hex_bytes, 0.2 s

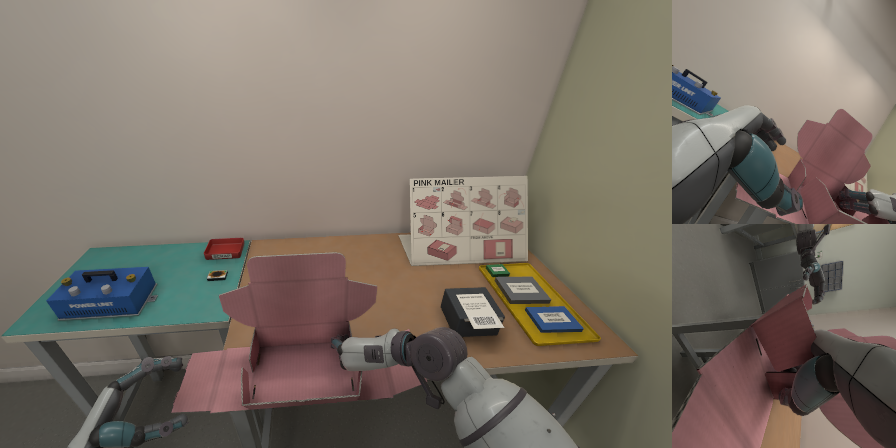R 36 654 476, -20 66 73, -98 -9 -19, 0, tips 16 49 151, 29 66 155, 5 67 155. L -317 594 328, 86 21 47, 37 36 -85, 85, tips 21 -5 154, 30 -110 155, 5 -110 155. Base. Head 9 32. Camera 686, 0 53 85, 100 0 0

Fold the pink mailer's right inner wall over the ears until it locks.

800800800800800800FFD80080080080080080080080080092E7B08E56CA85075F6938017B8800800837800801814800800800800800800
